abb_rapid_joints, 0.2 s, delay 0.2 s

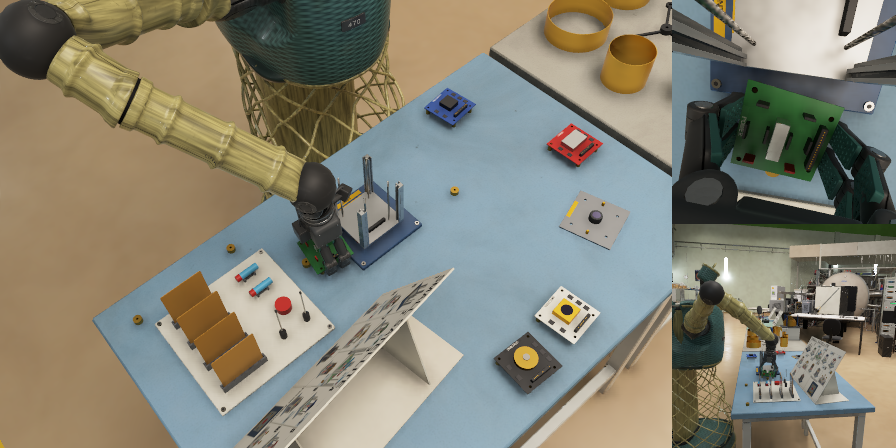R joints 136 49 25 123 -70 -54 -43, 586 -299 904, -9 6 -99, 100 2 -8, 83. Torso joints 633. Base. Camera 1290 -559 2056, -53 22 -82, 49 87 -8
MoveAbsJ [135.7,49.1,25.4,122.6,-69.7,-54.3,-42.8], vmax, fine, tool0;
g_MoveTo 82.8;
Set_torso [633.2];
Set_base [0.0,0.0,0.0];

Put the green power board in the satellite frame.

MoveAbsJ [139.2,49.8,25.0,123.8,-68.7,-56.3,-43.4], vmax, fine, tool0;
g_MoveTo 73.0;
